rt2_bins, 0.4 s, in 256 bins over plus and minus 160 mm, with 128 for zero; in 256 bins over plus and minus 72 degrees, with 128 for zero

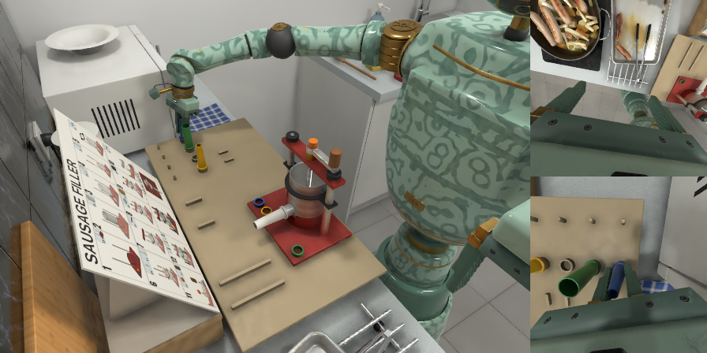R 535 -592 102, 20 5 -98, 26 -97 0, 21. L 477 324 413, 0 0 -100, 0 -100 0, 110. Base. Camera 741 336 730, -35 -65 -67, -88 48 -1

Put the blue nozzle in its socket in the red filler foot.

0 128 127 136 128 128 128 254 128 128 128 128 128 128 0 128 128 128
